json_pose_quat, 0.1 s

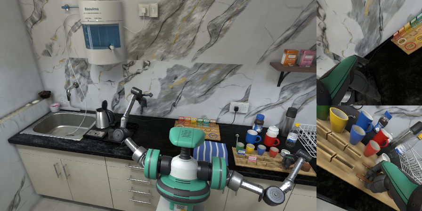R 352 -695 25, 0 -1 -100, 100 -2 0, 8, tips 15 35 126, 24 58 127, 7 58 126, -10 40 66, -21 39 60. L 491 365 308, 0 0 -100, -100 0 0, 96, tips 15 12 123, 21 -106 124, 4 -106 125, -13 -107 122, -28 -104 102. Base. Camera -796 -23 1010, 88 18 -45, 20 -98 -1
{"right": {"position": [0.352, -0.695, 0.025], "rotation": [0.003, 0.714, 0.700, -0.003], "gripper": 0.008, "thumb": [0.015, 0.035, 0.126], "index": [0.024, 0.058, 0.127], "middle": [0.007, 0.058, 0.126], "ring": [-0.010, 0.040, 0.066], "little": [-0.021, 0.039, 0.060]}, "left": {"position": [0.491, 0.365, 0.308], "rotation": [0.000, -0.707, 0.707, -0.001], "gripper": 0.096, "thumb": [0.015, 0.012, 0.123], "index": [0.021, -0.106, 0.124], "middle": [0.004, -0.106, 0.125], "ring": [-0.013, -0.107, 0.122], "little": [-0.028, -0.104, 0.102]}, "base": [0.000, 0.000, 0.000]}

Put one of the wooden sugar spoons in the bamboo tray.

{"right": {"position": [0.351, -0.695, 0.024], "rotation": [0.002, 0.714, 0.700, -0.003], "gripper": 0.000, "thumb": [0.016, 0.044, 0.123], "index": [0.023, 0.053, 0.125], "middle": [0.007, 0.055, 0.124], "ring": [-0.010, 0.040, 0.063], "little": [-0.021, 0.039, 0.058]}, "base": [0.000, 0.000, -0.001]}
